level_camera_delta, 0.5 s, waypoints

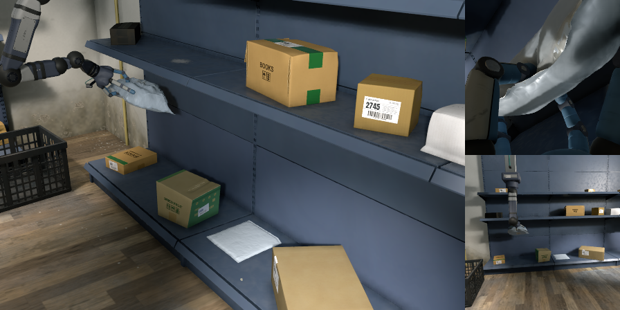R -482 569 2173, 65 60 47, 48 -80 35, 34, tips 0 -21 143, 109 1 134, 0 29 147, -104 1 138. Base. Camera 1217, 0 38 93, 100 -1 0

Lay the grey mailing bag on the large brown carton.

R501499501500500499486t500525486i494499505m500456470r504499502 B500442499
